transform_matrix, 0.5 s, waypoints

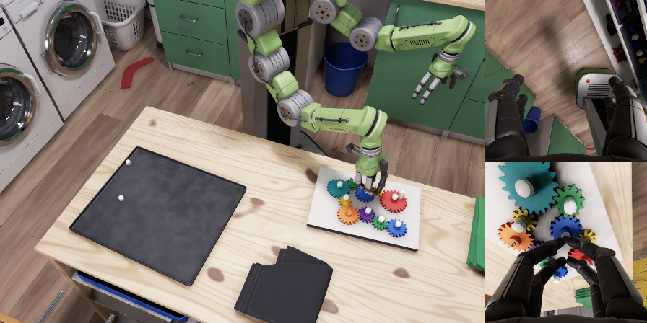R 591 -117 73, 25 4 -97, -16 99 0, 3, tips 18 -9 147, 18 10 147, -18 7 147, -18 -7 147. L 397 351 97, 0 0 -100, 0 -100 0, 126, tips 18 74 147, 18 -74 147, -18 -74 147, -18 74 147. Base. Camera 1037 -808 1148, -55 30 -78, 52 85 -4
right matrix: -0.954 -0.160 0.255 0.591 -0.154 0.987 0.044 -0.117 -0.258 0.003 -0.966 0.073; gripper: 0.003; thumb: 0.018 -0.009 0.147; index: 0.018 0.010 0.147; middle: -0.018 0.007 0.147; ring: -0.018 -0.007 0.147
left matrix: 1.000 -0.001 -0.001 0.397 -0.001 -1.000 0.000 0.351 -0.001 0.000 -1.000 0.097; gripper: 0.126; thumb: 0.018 0.074 0.147; index: 0.018 -0.074 0.147; middle: -0.018 -0.074 0.147; ring: -0.018 0.074 0.147
base: 0.000 0.000 0.000

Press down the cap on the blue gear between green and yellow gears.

right matrix: -0.954 -0.160 0.252 0.591 -0.155 0.987 0.043 -0.117 -0.255 0.002 -0.967 0.066; gripper: 0.000; thumb: 0.018 -0.005 0.145; index: 0.018 0.003 0.144; middle: -0.018 0.001 0.144; ring: -0.018 -0.001 0.144
left matrix: 1.000 -0.001 0.000 0.398 -0.001 -1.000 0.001 0.350 0.000 -0.001 -1.000 0.097
base: 0.000 0.000 0.001
